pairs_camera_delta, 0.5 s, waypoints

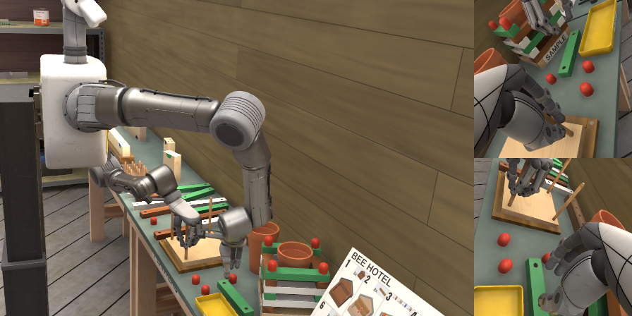R -29 328 1534, -7 94 33, 8 -32 94, 35, tips 14 25 134, 25 76 135, 6 76 135, -11 77 131. L -168 283 1714, -5 95 32, -91 -18 38, 3, tips 17 -39 134, 25 -56 135, 6 -59 135, -11 -53 132. Camera 926, 7 -94 -33

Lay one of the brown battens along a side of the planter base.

R: position x=+0 y=+0 z=+0 grip=-1 thumb thumb_x=+0 thumb_y=+0 thumb_z=-1 index index_x=+0 index_y=+0 index_z=+0 middle middle_x=+0 middle_y=+0 middle_z=+0 ring ring_x=+0 ring_y=+0 ring_z=+0 | L: position x=+1 y=+0 z=+0 grip=+22 thumb thumb_x=-1 thumb_y=+9 thumb_z=+0 index index_x=+0 index_y=-15 index_z=+1 middle middle_x=+0 middle_y=-11 middle_z=+0 ring ring_x=+0 ring_y=-16 ring_z=+0
